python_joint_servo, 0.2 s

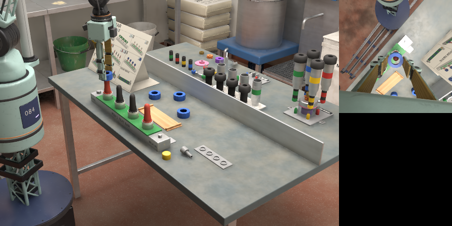R joints -19 17 140 0 23 -166, 466 153 184, 0 0 -100, -9 100 0, 55. Torso joints 123. Base. Camera 1461 -1376 939, -36 80 -47, 91 41 0
arm.servo_j([-0.335, 0.305, 2.438, 0.005, 0.399, -2.904])
arm.gripper.move(0.055)
torso.move(0.123)
base.move(0.000, 0.000, 0.000)

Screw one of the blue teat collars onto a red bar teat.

arm.servo_j([-0.335, 0.365, 2.463, 0.007, 0.313, -2.905])
arm.gripper.move(0.051)
